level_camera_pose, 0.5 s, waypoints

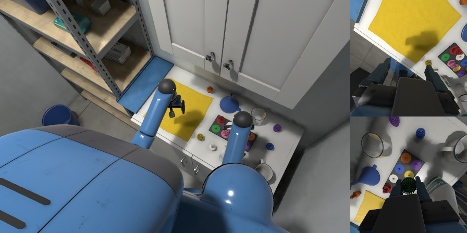R 216 1085 389, 18 98 11, 16 9 -98, 37. L -128 1036 508, 0 100 0, 100 0 -7, 94. Base. Camera 1246, -10 91 41, 99 11 0
R554771347518598511516509402037 L468759377500600500600500493094 B500500500

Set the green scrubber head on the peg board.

R530783360523597511533503406026
